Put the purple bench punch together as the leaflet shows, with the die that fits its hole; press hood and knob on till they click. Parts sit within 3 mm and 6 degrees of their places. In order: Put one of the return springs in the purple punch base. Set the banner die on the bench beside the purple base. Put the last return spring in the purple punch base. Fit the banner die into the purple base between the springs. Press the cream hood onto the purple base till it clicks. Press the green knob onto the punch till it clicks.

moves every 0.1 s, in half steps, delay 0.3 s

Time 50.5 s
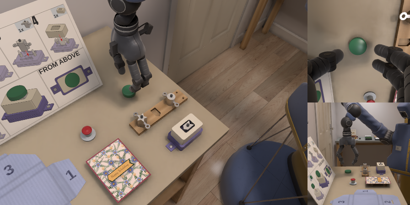C554 R489651380501600500564499423053t500461676i515537678m485537678e566540456

hold
hold
R499516498501500502500
R498534496
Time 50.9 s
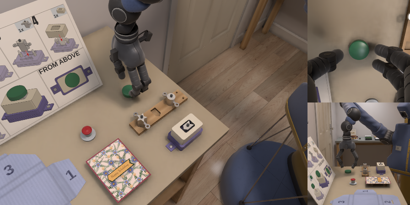C554 R489655380501600500564500423053t500461676i515537678m485537678e564543458

R499540498
R499532498t500504500i500497500m500496500
R502518499i500496500m500495500e492512501
R504508498t500505500e496504500
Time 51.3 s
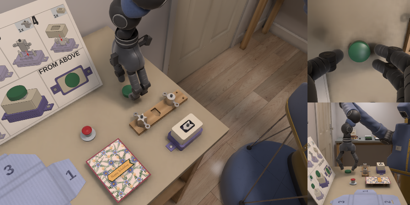C554 R488660380500600501564501423053t500461676i515537678m485537678e562545458

Rt500505500i500496500m500495500
Rt500504500i500496500m500496500
Rt500504500m500496500
Rt500504500i500496500m500496500
